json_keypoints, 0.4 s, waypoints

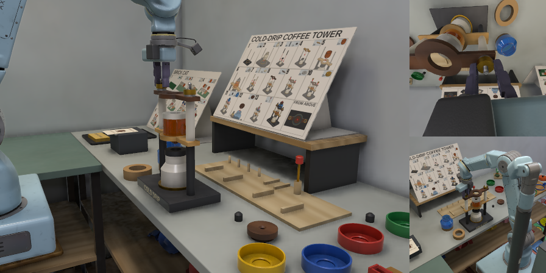R 491 44 1081, 0 0 -100, -18 98 0, 26. Camera 115 -840 1146, 48 85 -21, 87 -49 0
{"arm": {"points": [490.7, 43.9, 1200.9, 495.0, 21.3, 1080.9, 486.8, 66.6, 1080.9]}}

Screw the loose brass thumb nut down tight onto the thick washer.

{"arm": {"points": [491.4, 42.7, 1200.9, 497.4, 12.7, 1080.9, 485.8, 72.6, 1080.9]}}
